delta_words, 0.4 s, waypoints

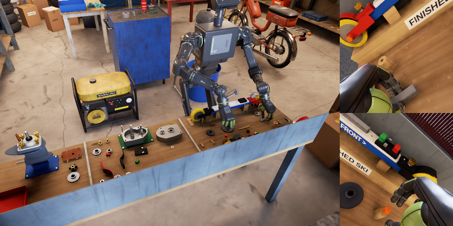R 358 963 1051, 0 100 0, 35 0 -94, 32, tips 15 23 125, 24 71 125, 6 70 126, -9 40 66, -21 39 59. L 680 1073 1255, 0 100 -1, -51 1 86, 11, tips 15 -34 124, 24 -60 125, 6 -60 125, -10 -41 57, -21 -40 52. Base. Camera 1089, 1 64 77, 100 -1 0

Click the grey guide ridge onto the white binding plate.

R right 0 close 1t500500500m500500499r500500500l500500500 L left 2 up 17 away 1 tipaway 0 close 11t501482494i498509497m500508497r500498498l500499499 B500500500
